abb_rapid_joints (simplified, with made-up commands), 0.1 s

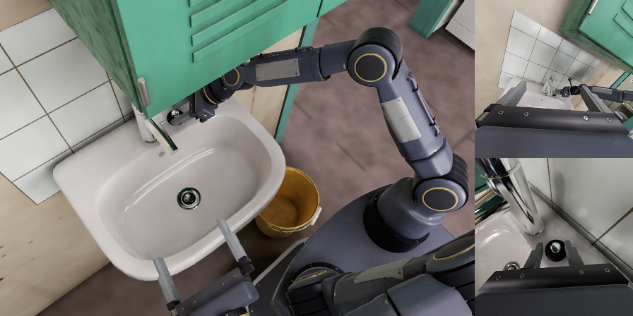R joints -22 57 -2 73 27 19 122, 650 106 966, 45 57 -68, 78 -62 0, 44. L joints 66 -36 -12 133 75 86 86, 277 336 1235, 97 -25 -7, -21 -91 37, 110. Torso joints 519. Camera 128 414 1862, 31 -34 -89, -67 -74 5
T_ROB_R: MoveAbsJ [-22.2,56.7,-2.4,73.4,27.1,19.4,121.6], v10, fine, tool0;
T_ROB_R: g_MoveTo 43.5;
T_ROB_L: MoveAbsJ [66.0,-36.5,-11.9,132.6,74.6,86.2,85.6], v10, fine, tool0;
T_ROB_L: g_MoveTo 110.0;
Set_torso [518.9];

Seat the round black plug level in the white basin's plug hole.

T_ROB_R: MoveAbsJ [-22.1,57.2,-2.4,72.9,27.1,19.5,121.6], v30, fine, tool0;
T_ROB_R: g_MoveTo 3.5;
